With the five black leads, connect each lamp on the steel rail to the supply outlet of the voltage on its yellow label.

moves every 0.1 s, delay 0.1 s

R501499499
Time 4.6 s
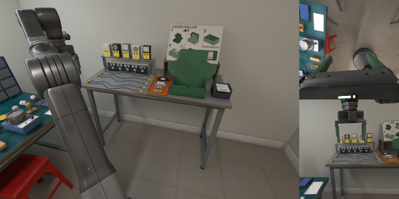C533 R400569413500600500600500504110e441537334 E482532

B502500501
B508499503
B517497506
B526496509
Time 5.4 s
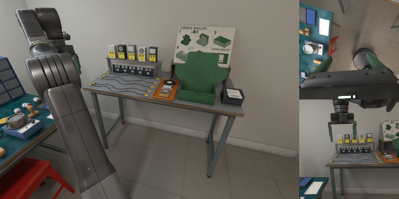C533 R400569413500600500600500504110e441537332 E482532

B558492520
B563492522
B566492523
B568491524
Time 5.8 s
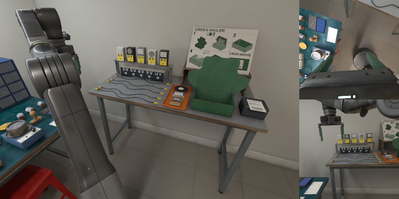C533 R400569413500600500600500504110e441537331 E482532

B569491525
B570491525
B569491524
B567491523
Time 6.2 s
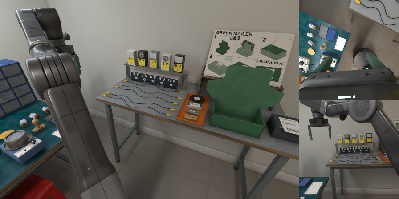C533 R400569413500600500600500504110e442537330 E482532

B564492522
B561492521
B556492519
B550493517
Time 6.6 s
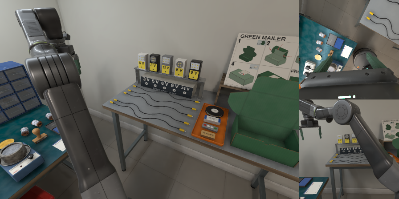C533 R400569413500600500600500504110e442537331 E482532

B543494515
B536495513
B528496510
B520497507
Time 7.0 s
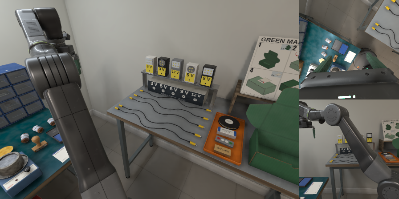C533 R400569412500600500600500504110e441537332 E482532

B512498504
hold
hold
hold
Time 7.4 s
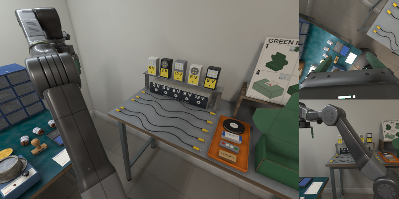C533 R400569412500600500600500504110e441537333 E482532

hold
hold
R501499499 E488503
E462509
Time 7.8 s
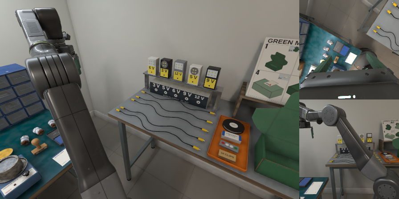C533 R400569412500600500600500504110e440537334 E481532

E430516
E408521
E406522
E426517
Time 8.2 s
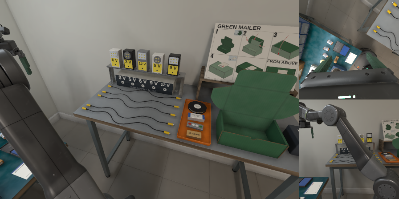C537 R351567377500600500595500533110e412535313 E465536

hold
hold
hold
hold
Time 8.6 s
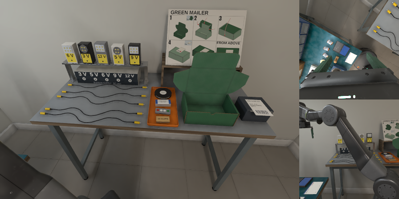C539 R324566344500600500586500551110e397534294 E453539

hold
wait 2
R506506513503500502460
R511513527505500503460
R517519539507500504460
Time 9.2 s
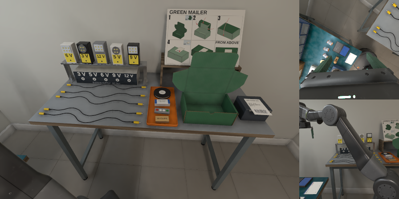C539 R324567346499600502586500551110e398533294 E453539

R518524546509500506500
R520525550510500506500
R520525550511500506469
R520525550511500506500
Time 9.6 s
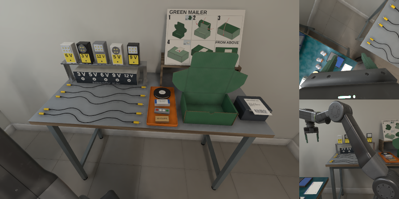C539 R331577365492599513586500551070e406529297 E453539

R520525550510500506500
R520525550510500506500
R520525550509500505500
R520524549509500505500
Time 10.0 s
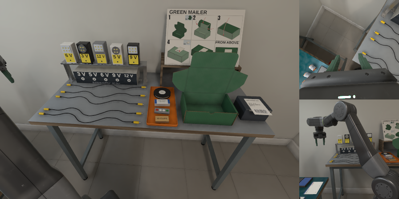C539 R339589386483595527586500551058e411528302 E453539

R520525548508500505500
R519524546507500504500
R518523545506500503500
R518523543506500503500
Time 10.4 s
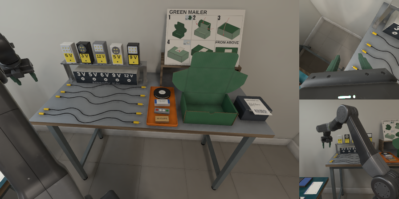C539 R348599407477590537586500551058e413531311 E453539

R518522543505500503500
R518522543505500503500
R518523543505500503500
R518522542504500502500
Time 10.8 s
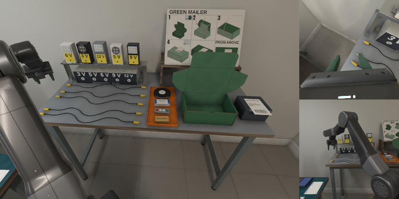C539 R355610426474586544586500552058e413537322 E453539

R517521541504500502500
R515517533503500502500
R511512524503500502500
R505505511
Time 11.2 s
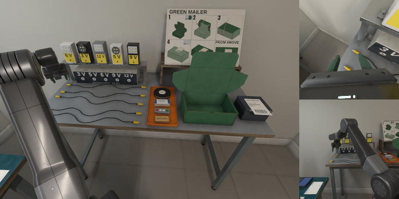C539 R362619444471583548586500552058e414546333 E453539

R502501503
hold
hold
hold
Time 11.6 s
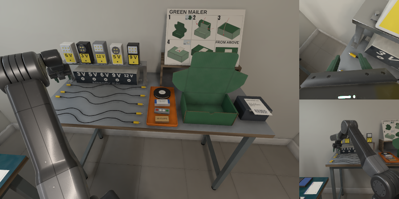C539 R364621447470582549586500552058e414548335 E453539

hold
hold
R500498497
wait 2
R500499499
hold
R500500500
R500505504
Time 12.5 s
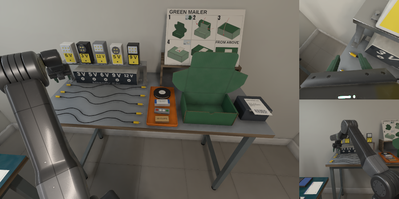C539 R364620447470582549586500552058e414548335 E453539

R500511509
R500514510
R501515508
R501514505
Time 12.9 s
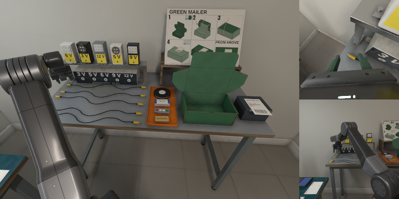C539 R363625450470582549586500552058e413551338 E453539

R501514503
R500507501
hold
R500499499
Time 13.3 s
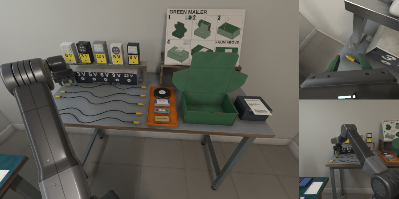C539 R364630452470582549586500552058e413555340 E453539

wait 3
R500500498
R500502498
R500503499
R501504499
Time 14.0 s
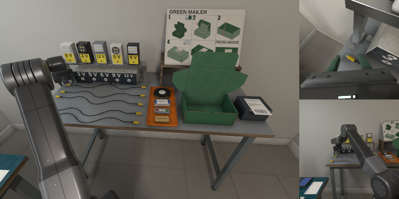C539 R363631452470582549586500552058e413555340 E453539

R501503499
R500503499
R500504499
R500504499
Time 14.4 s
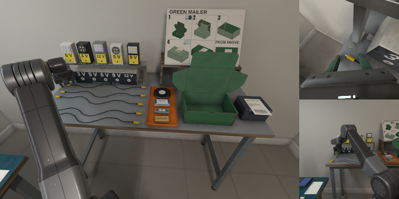C539 R364633452470582549586500552058e412555341 E453539

R500499499
hold
hold
hold
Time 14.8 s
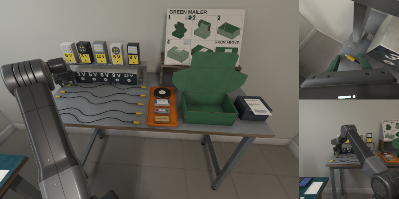C539 R364633452470582549586500552058e412555341 E453539

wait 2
R500499494499496499494
R500499488498492498486
R501499487497489497500
R501499489496488497500
R500499491496487497500
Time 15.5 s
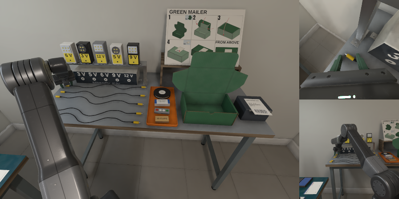C539 R364633448468584544580499560044e413554340 E453539

R500499491496487497493
R500499491496487497500
R500499492497487496497
R500499492497487496500
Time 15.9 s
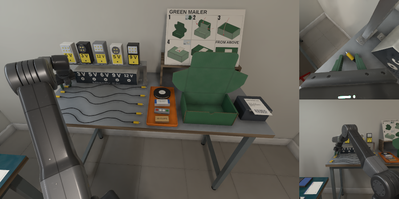C539 R364633445464588530565500576034e414556342 E453539

R500499493497488497500
R501499495498492498500
hold
R500499499
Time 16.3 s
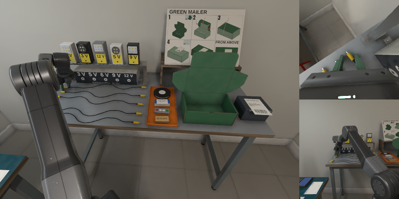C539 R364633442464591522553500585034e414557344 E453539

hold
hold
hold
R501499499501494500500
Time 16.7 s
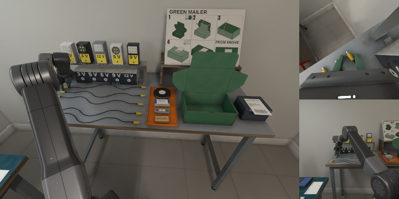C539 R364633442464591522553500585034e414558344 E453539

R502499500501488500466
R502499501500491500500
hold
R500499498500499500500
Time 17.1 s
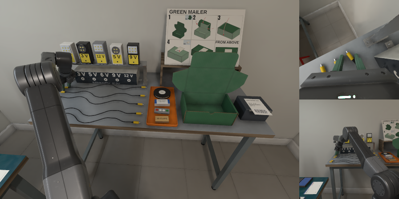C539 R364633443462591518543500590030e415559345 E453539

hold
hold
hold
hold
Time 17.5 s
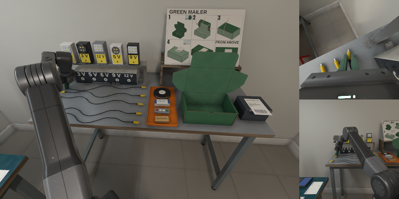C539 R364633443462591518542500591010e415559346 E453539

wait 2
R505492495500507500500
R511482490500515500500
R519472487501522500500
R527470485500526500500
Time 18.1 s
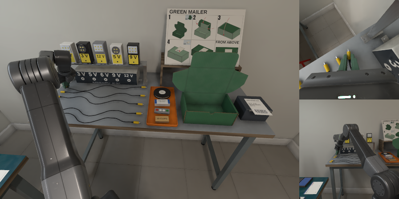C539 R368628440465591524555500583010e417554342 E453539

R538474485500527500500
R548482488500526499500
R556491491500524499500
R562498494500522500500
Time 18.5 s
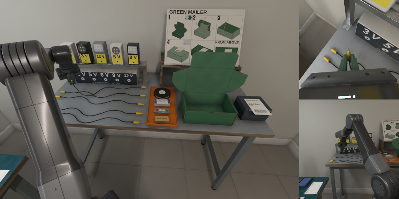C539 R385619435477590536583500555010e424539331 E453539

R565501495500521500500
R565501495500521499500
R563501495500521499500
R563501495500520500500
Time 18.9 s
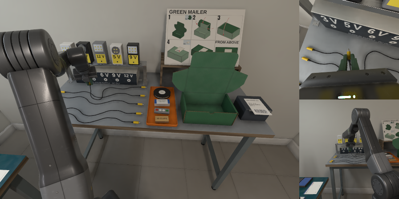C539 R413620433489591541596500526010e434532325 E453539

R564503497500520500500
R561504500500519499500
R545508510500514499500
R526511518500509500500
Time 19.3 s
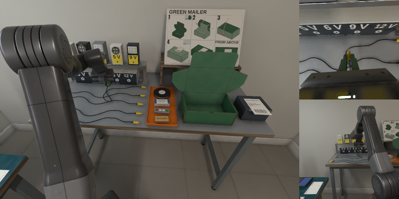C539 R439621434501591543600500498010e442529324 E453539

R512510519
R504507514
R501502507
R500500501
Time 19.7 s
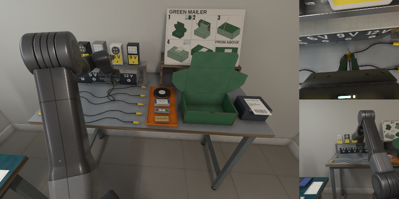C539 R444626441503591542600500493010e444534332 E453539

hold
hold
hold
hold
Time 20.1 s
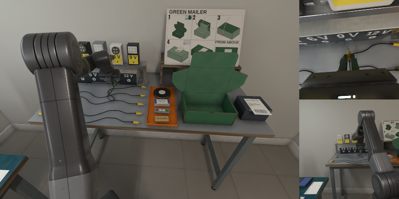C539 R444626441503591542600500493010e444534332 E453539

R501498505499500500500
R502498510
R502499513499500500500
R502498512499500500500
R502498511
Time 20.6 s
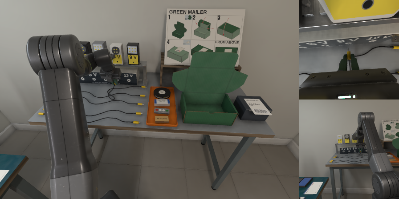C539 R445626446503591541600500493010e444538336 E453539

R501499510
R501498510
R500498510
R500498509
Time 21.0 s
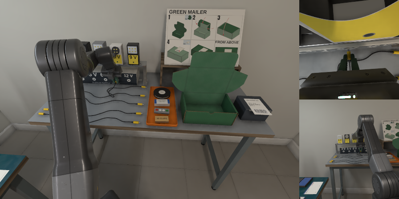C539 R445626449503592539600500493010e444540339 E453539

hold
hold
R499499501
R500499500502500500523
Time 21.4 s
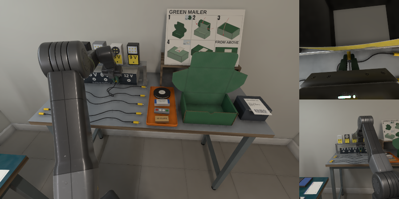C539 R446625451503592539600500493010e444542341 E453539

R500499499
hold
hold
hold
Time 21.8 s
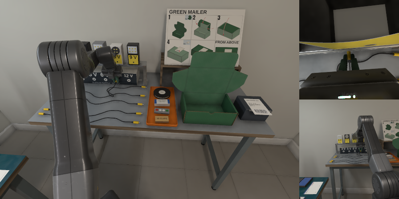C539 R446626451503592540600500493025e444541340 E453539

hold
R499497497
R499490488
R496481477501499499500
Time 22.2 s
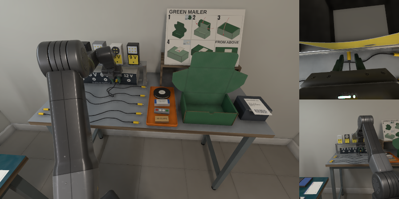C539 R445625451503591540600500493033e444541340 E453539

R486476470502493500500
R474479470501487500500
R463488480500481500500
R456498491500476500500
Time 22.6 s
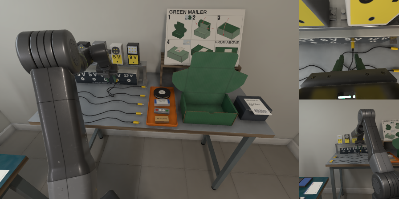C539 R439617440499591542600500503033e443532329 E453539

R454503496500474500500
R454503496500475500500
R454502495500475500500
R454502495500474501500
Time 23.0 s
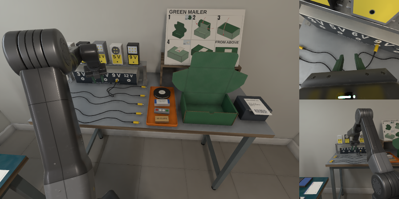C539 R420618437484591539592499539033e439532328 E453539

R454503494500474501500
R455503495500475500500
R455502495500475500500
R455503495500474501500
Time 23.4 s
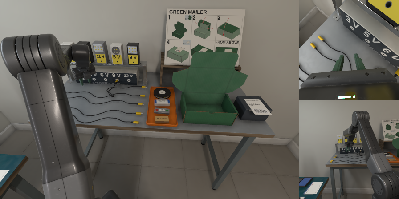C539 R400619435471591530571499571033e433536331 E453539

R455503494500474501500
R456503494500475500500
R456503494500475500500
R458503494500476501500
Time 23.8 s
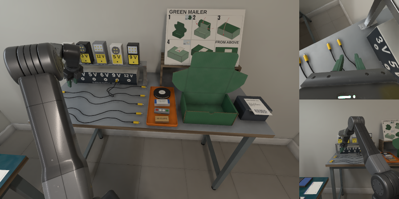C539 R380621433462591517539500592033e426543336 E453539

R465502494500480501500
R476501496500485501500
R487500497500492500500
hold
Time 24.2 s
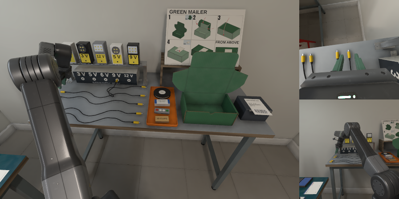C539 R366622432458591504509500600033e419552342 E453539

hold
hold
hold
hold
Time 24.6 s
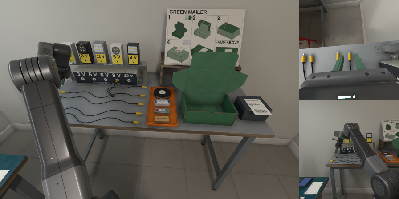C539 R364622431458591503507500600033e418553342 E453539

hold
R501507499
R502515499
R502518499500501501500
R502516499
R501514499
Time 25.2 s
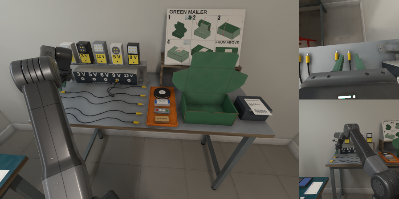C539 R365628431458591503508500600033e418554343 E453539

R500510499
R500506498
R500503498
R500501499
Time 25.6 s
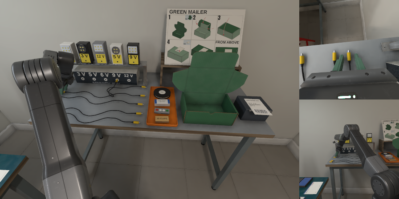C539 R365633431457590503508500600033e418555343 E453539

hold
R500499499500500500466
hold
hold
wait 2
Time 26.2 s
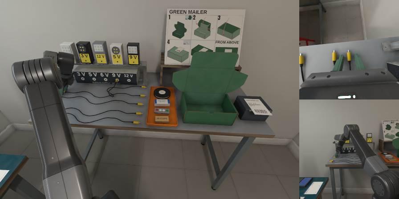C539 R365633431458590503508500600028e418555344 E453539

hold
hold
hold
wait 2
R502492500501507500500
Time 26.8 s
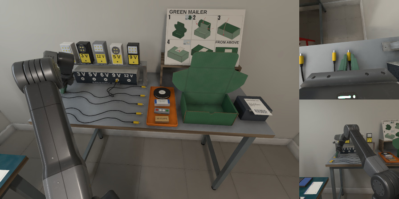C539 R365633431458590503508500600010e418555344 E453539

R505484502501514500500
R508477503500520500500
R510477504500524500500
R512478503500525500500
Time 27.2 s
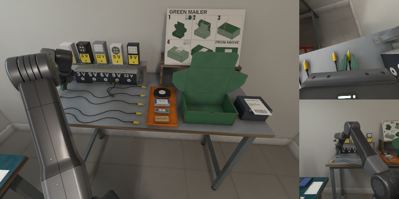C539 R368627433459590513531500595010e419550340 E453539

R515481503500525499500
R518485504500526499500
R520488503501526500500
R523492502501526500500
